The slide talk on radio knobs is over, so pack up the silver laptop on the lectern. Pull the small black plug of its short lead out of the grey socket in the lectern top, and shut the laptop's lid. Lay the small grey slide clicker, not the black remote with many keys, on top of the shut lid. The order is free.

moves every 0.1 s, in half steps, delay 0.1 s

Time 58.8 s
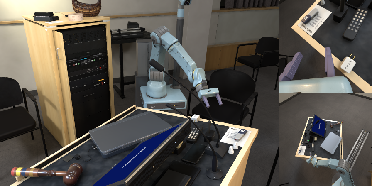C525 R593648519517554418401507484061e537574608

R538502428500526492500
R544500419500530492500
R544496419500534494500e566564444
R543492425499534496500e569568449
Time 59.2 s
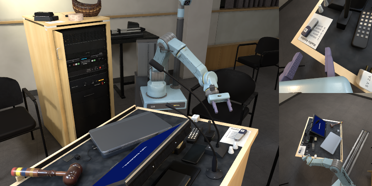C525 R601648504505554416401513503061e548583598

R540490433501534496500e573570457
R535488444501534498500e573570465
R530488455501530498500
R519490470500522500500
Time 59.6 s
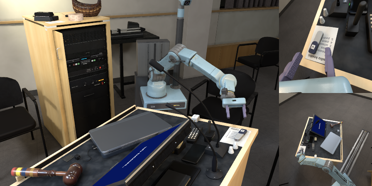C525 R609647490487555417404515525061e564598588

R511492484500514500500
R504496493498508499500
hold
R500498500500500500500
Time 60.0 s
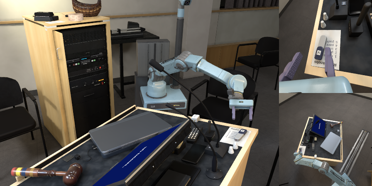C525 R613645484475555420409516539061e572607585

R500500500
hold
R501504498
R500518487
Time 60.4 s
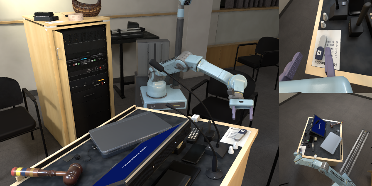C525 R613645484475555421409516539061e572607585

R498536477500502500497
R498548470
R496546470500500500496
R494540471
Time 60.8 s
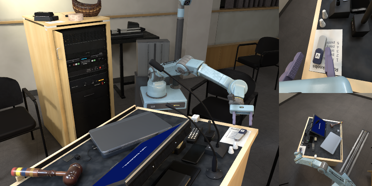C525 R613652480474555421410516540058e574613583

R493534475500500500492
R497528480
R500520487
R502512494
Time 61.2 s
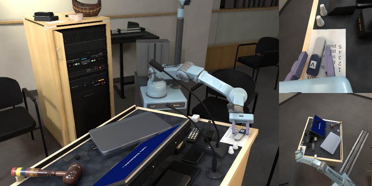C525 R611659475474555421410515540046e576622580

hold
hold
R500498500500500500477
hold
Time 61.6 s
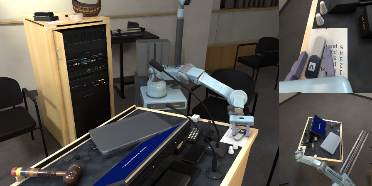C525 R611661474474555421410515540046e576623579

R500500500
hold
R500500500500500500492
hold
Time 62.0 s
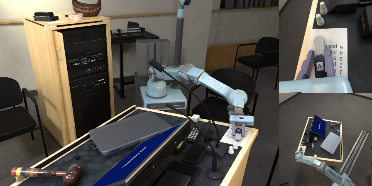C525 R611661474474555421410515540027e576623579

hold
hold
hold
R495482503
R486458506498500499500
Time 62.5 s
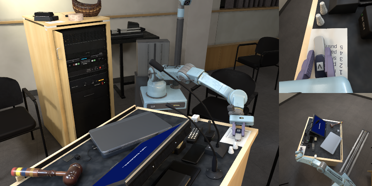C525 R611661474474555421410515540027e576623579

R474432511498502499500
R463418514
R449412518498504499500
R436418521498504499500
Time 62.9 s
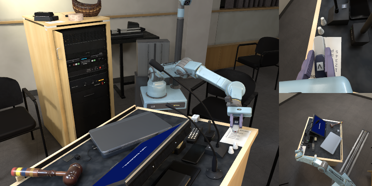C525 R607650475474555420410516541027e571613582

R425430522501506498500
R414442523501508498500
R406460523500508500500
R400478523500508500500e431448528
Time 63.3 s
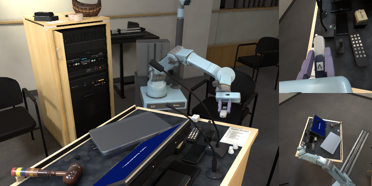C525 R590632481471554421412517545027e559597588

R396496522501510498500
R395508524501512498500
R399520525501512498500
R400528523502512499500
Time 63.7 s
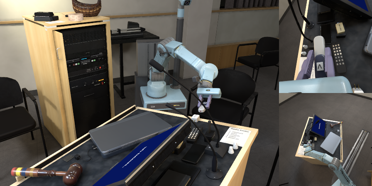C525 R567630486465554424416518551027e545586594

R402534523502512499500
R403540524502512499500e456486516
R405544526502512499500
R405548525502512499500
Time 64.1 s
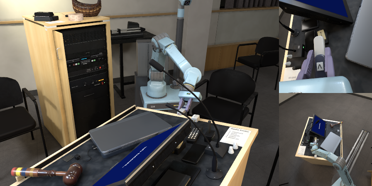C525 R546637492459556428421518558027e535581599

R409552526502514499500
R411554526504514499500
R411558528504514499500e465506500
R412558531503514497500e463508498
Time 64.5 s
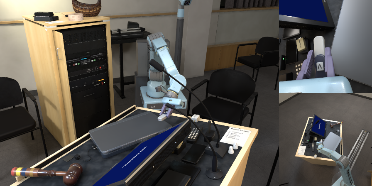C525 R525649498453558433427517566027e529580601

R414560531503514497500e468510495
R421558529504514499500e471512492
R434550527504514499500e476514491
R448542522502512499500
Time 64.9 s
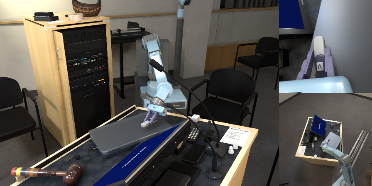C525 R509660504448560439434517573027e521583600

R464528517502508501500
R476520512
R483514510500504500500
R486510506
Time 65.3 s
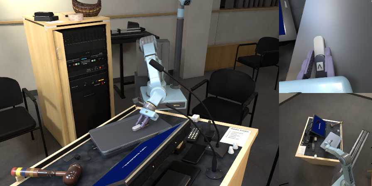C525 R498669509443561445440515578027e518585599

R493506502
R498506501
hold
hold
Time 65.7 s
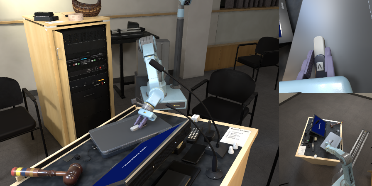C525 R496669510443561445441516579027e517585599

R500500500
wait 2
R501500498500500500504
R501500498500500500519
hold
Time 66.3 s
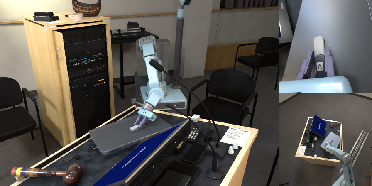C525 R496669510443561445441516579027e517585599

hold
hold
hold
R498492506
R495482511
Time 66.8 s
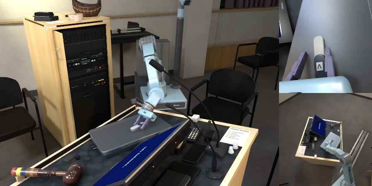C525 R496669510443561445441516579046e517585599

R501464519
R509448526501500498510
R520434533
R526428539502500501518
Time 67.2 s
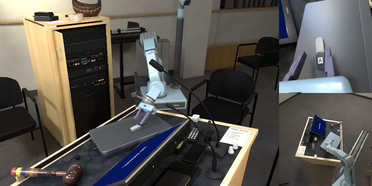C525 R497660515443562445441516579054e519579604

R532430541
R533438537500500500510e518462551
R525450528e513474541
R517468520e511484528
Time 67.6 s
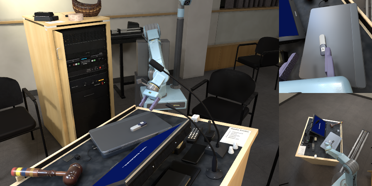C525 R504646523443562445441516579072e524569616

R508484509
hold
hold
hold
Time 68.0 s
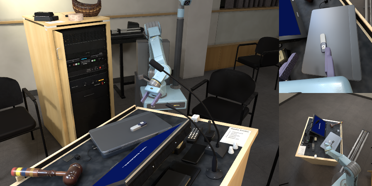C525 R505642525443562445441516579072e525567621

R500500500
hold
hold
hold
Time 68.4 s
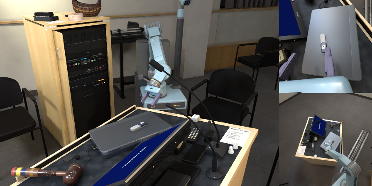C525 R505642525443562446441516579072e525567620

hold
hold
hold
hold
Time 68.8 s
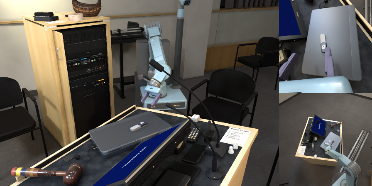C525 R505642525443562446441516579072e525567620

done
